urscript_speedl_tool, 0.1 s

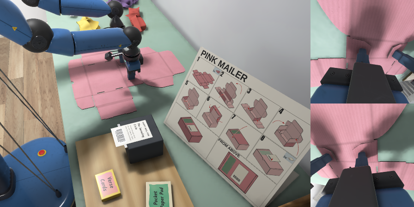R -106 692 918, -8 97 24, 33 25 -91, 0. L -153 692 1046, 10 97 -23, 34 -25 -91, 0. Base. Camera 713, 0 68 73, 100 0 0

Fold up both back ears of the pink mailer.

speedl(in_tool([0.003, 0.011, -0.025, -0.07, -0.03, 0.02]), a=5) # right
rq_move(251) # right
speedl(in_tool([-0.002, -0.007, -0.032, 0.00, 0.00, 0.00]), a=5) # left
rq_move(255) # left
set_base([0.000, 0.000, 0.00])
